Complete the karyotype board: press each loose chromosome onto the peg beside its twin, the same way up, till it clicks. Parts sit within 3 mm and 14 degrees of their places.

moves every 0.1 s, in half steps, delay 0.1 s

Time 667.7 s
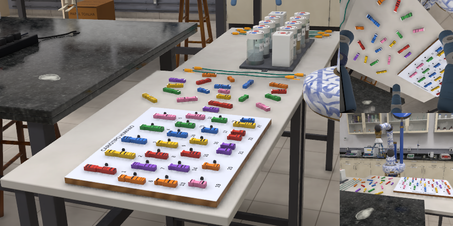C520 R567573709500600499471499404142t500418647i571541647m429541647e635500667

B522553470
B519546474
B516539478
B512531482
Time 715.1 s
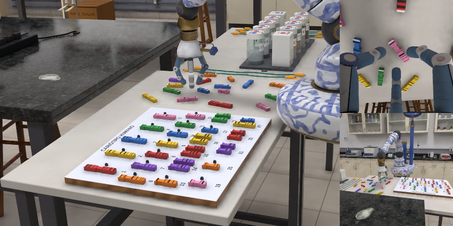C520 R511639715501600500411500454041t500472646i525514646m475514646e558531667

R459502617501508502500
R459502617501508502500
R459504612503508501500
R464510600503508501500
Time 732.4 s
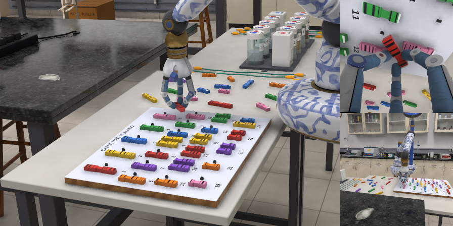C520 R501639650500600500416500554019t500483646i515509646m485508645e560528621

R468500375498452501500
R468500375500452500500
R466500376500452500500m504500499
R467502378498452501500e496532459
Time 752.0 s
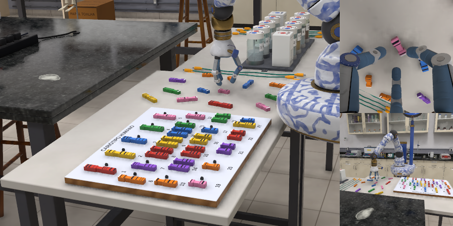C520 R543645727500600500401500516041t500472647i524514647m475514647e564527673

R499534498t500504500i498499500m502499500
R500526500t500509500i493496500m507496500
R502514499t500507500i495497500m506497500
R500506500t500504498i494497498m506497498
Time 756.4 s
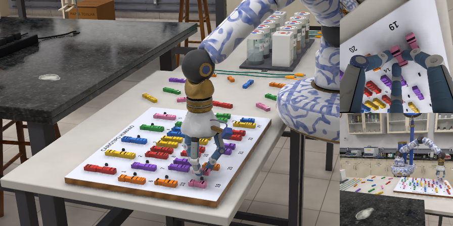C520 R513643555501600500401501487018t500485647i516509646m486509646e575540587

hold
R503502503498502501500
R506504506
R506506504501502502500
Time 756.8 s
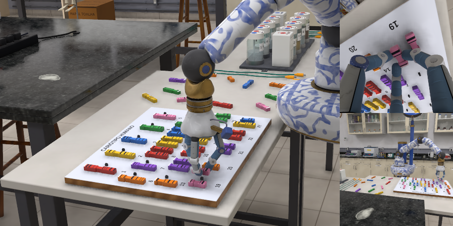C520 R514643555500600500401500487018t500485647i516509646m486509646e576539587

R501510502
R501512502
R501510502
R500508500
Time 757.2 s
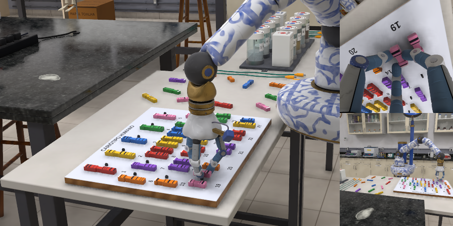C520 R514645556499600500401499488018t500485647i516509646m486509646e576540587

R500508500
R500508500
R500506500
R500504500
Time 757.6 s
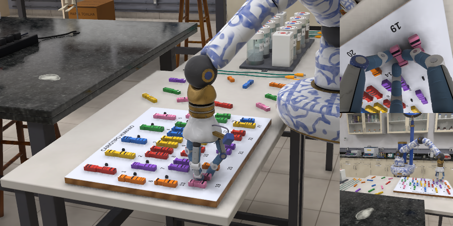C520 R514647556499600500401500488018t500485647i516509646m486509646e575541586

hold
hold
R501500502i496497498m501500500
R501498502t500501500i499499500
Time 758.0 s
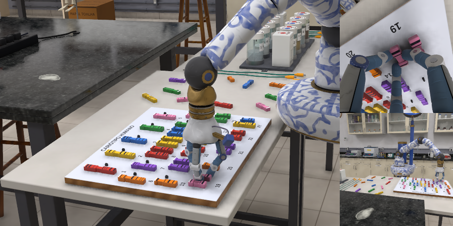C520 R514647556499600500401499488018t500485647i516509646m486509646e575541586

R501496502t500499500i501500500m499500500
R501494502t500498500i501500500m499501500
R500486500t500498500i501501500m498502500
R500478500499498498500t500497500i502501500m497502500
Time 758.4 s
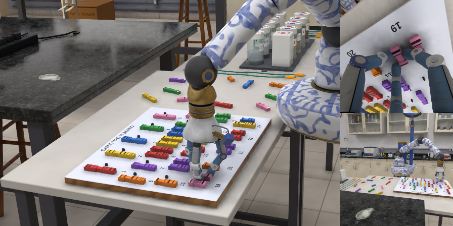C520 R514647556500600500401500488021t500483647i518510647m485509646e576540587

R500476500500486500500t500493500i504502500m495503500
R500482500500474500500t500504500i498498500m501499501
R499492496500466500500t500505500i492495500m508495501
R495498493500464500500i490494500m509494500
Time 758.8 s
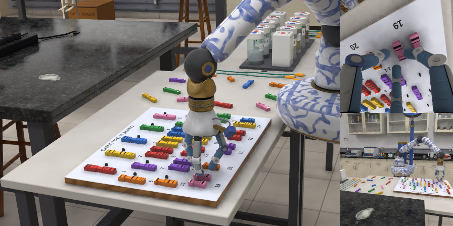C520 R514643556500600500402500479027t500480647i519511647m481511646e576538588

R495502493502466499500t500506500i495497500m505497500e495508498
R498504494502466499500t500501499i499499499m502499499
R499506496500466500500t500509496i489494494m511493494
R497508499500468500500t500502500i498499500m502499500
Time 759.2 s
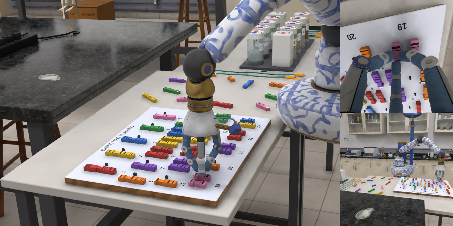C520 R513643555500600501412500452009t500488646i511506646m490506646e574539589

R500512500500480500500t500507497i492495495m508495495
R500514500500492500500t500509496i489494493m511494493
R501518502t500498502i502501502m497502502
R500526500t500500501i499500500m501500500
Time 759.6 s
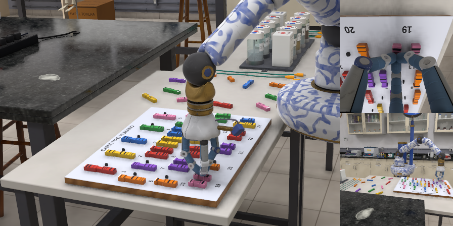C520 R513645555500600500419500441000t500493644i506503644m494503644e573540589

R499530498t500505498i492496496m509495495
R499532498t500509495i486492491m515491490
R497532499
R497530499
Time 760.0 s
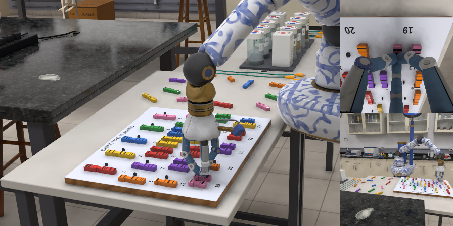C520 R513645555500600500419500441000t500494643i506504644m494504644e572540589

R497514499t500505498i491494495m509494494
R497498499t500497501i501500500m500500499
R499476498t500486503i511506503m488507502
R500456500t500481503i517510503m483510502
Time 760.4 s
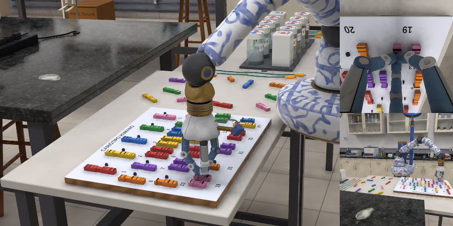C520 R513645555500600500419500441001t500491644i507504644m493504644e573540589

R502464499t500483502i516509502m484509502
R500486500i510506501m490506501
hold
hold
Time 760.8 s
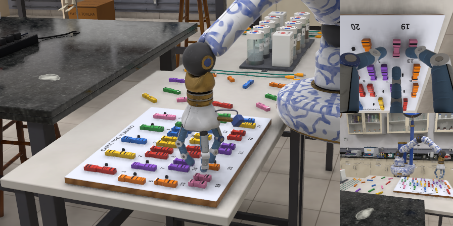C520 R513639554500600500419500441040t500472647i524514647m476514647e574537591

R503498520500504500500
R509500543500508500500
R514498576500516500500
R519498601500520500500e517454534
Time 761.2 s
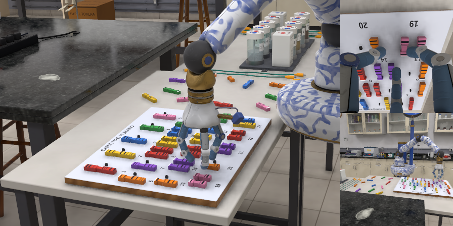C520 R514639560500600500417500445041t500471647i524514647m475514647e575535592

R522498620500524500500
R524498627500526500500
R525498629501528497500
R525500629501526497500
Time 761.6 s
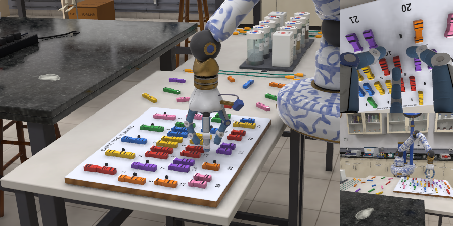C520 R519639585499600499408499460041t500471647i524514647m475514647e578524602

R525500629502526499500
R526498631502526499500e507472549
R526498631502526499500e504478547
R525500629502526499500e500480549
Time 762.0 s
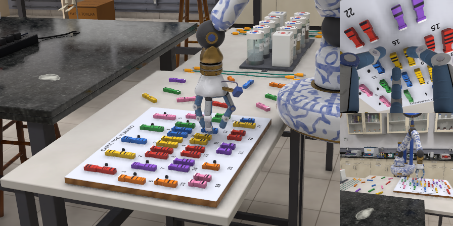C520 R525639616499600499402499481041t500471647i524514647m475514647e579516616

R525500629502528499500e497484550
R525498629502528499500e495488551
R526500631502526499500e492492550
R527500630501526497500
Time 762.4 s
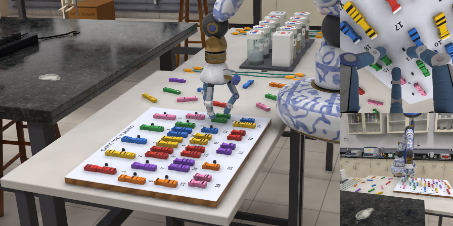C520 R530639639499600500400499498041t500471647i524514647m475514647e579513625

R526500631501526497500
R525500629502526499500
R525500629502526499500
R527500628502526499500
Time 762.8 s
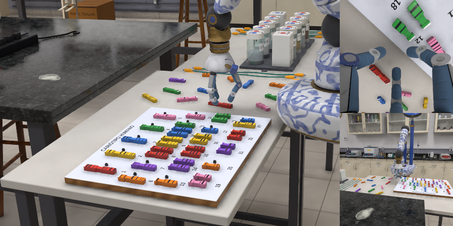C520 R536639670500600499402500519041t500471647i524514647m475514647e575513639

R527500628502526499500e476514551
R527500630502526499500e474518552
R525500629502526499500e474522558
R525500629502526499500e476524564
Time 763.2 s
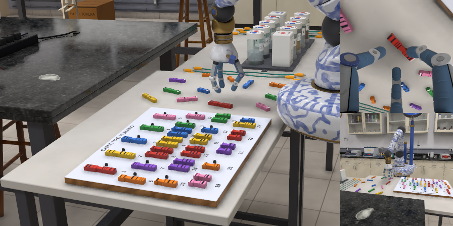C520 R541639693500600499406500535041t500471647i524514647m475514647e572515648

R527500628503526501500e477528566
R527500628503526501500e477534568
R527500628500528500500
R526500627500526500500
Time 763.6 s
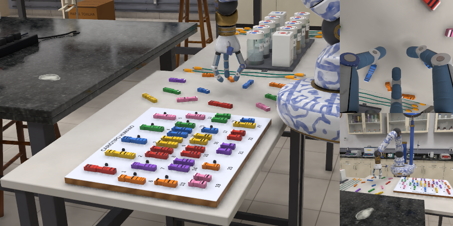C520 R547639724500600499416501555041t500471647i524514647m475514647e565523666

R526502627502526499500
R525504625503526501500
R523510611503524501500
R518516591503518501500e494552560
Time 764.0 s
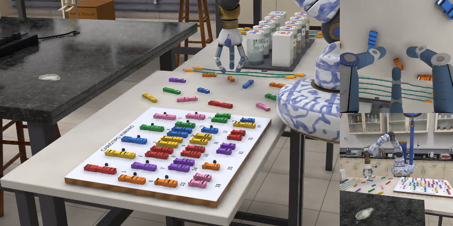C520 R552640750500600499428501569041t500471647i524514647m475514647e564534683

R511522562503512501500
R506526540502508499500
R503518520
hold
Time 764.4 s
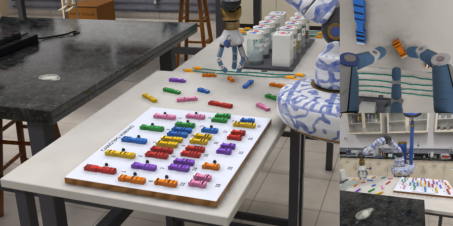C520 R554644760501600499433501574041t500471647i524514647m475514647e563541690

R499498498501500502500
hold
R500502500
R499514503
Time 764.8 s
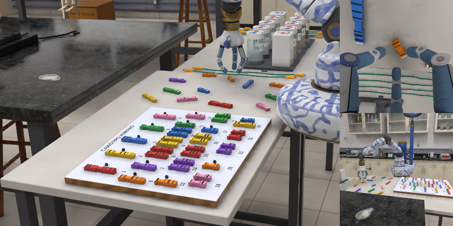C520 R554644760500600500433500574041t500471647i524514647m475514647e563541690

R496526506
R498534505
R498534501t500503500i497499500m503498500
R500526500t500509500i492496500m508496500
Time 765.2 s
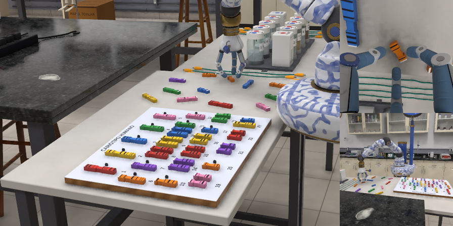C520 R553650760500600499433500574041t500471647i524514647m475514647e563544692

R500516500t500505500i497498500m503498500
Rt500504499i494496498m506497498
Rt500504499i494496498m506496498
Rt500504499
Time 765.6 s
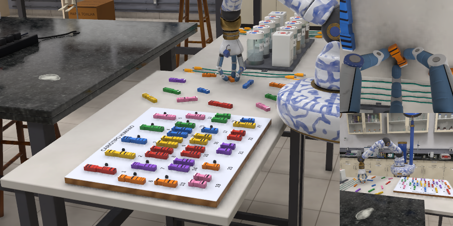C520 R553653760500600500433500574026t500479646i518510646m482511646e562546693

Ri497498499m503498499
Rt500502499i497499499m503499499
Rt500502499
R500496500
